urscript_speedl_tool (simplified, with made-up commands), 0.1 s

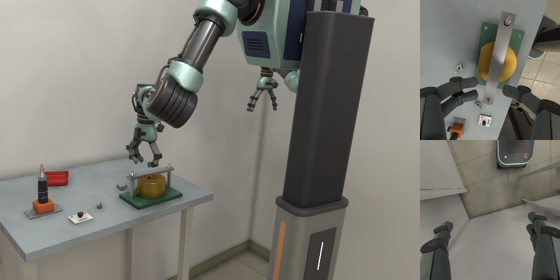R 271 277 1688, 0 100 0, -86 0 -51, 126, tips 0 -75 146, 12 74 147, -12 74 147. L -188 409 1145, -2 100 2, 80 3 -60, 37, tips 0 28 129, 12 -26 131, -12 -26 131. Base. Camera 1380, 2 26 97, 100 -8 0

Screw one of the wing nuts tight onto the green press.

right: speedl(in_tool([-0.001, 0.006, -0.001, 0.00, 0.00, 0.00]), a=5)
right: rq_move(0)
right: set_thumb([0.000, 0.000, 0.000])
right: set_index([0.000, 0.000, 0.000])
right: set_middle([0.000, 0.000, 0.000])
left: speedl(in_tool([-0.049, -0.018, -0.005, -0.01, -0.01, -0.24]), a=5)
left: rq_move(180)
left: set_thumb([0.000, 0.000, 0.000])
left: set_index([0.000, 0.000, 0.000])
left: set_middle([0.000, 0.000, 0.000])
set_base([0.000, 0.000, 0.00])
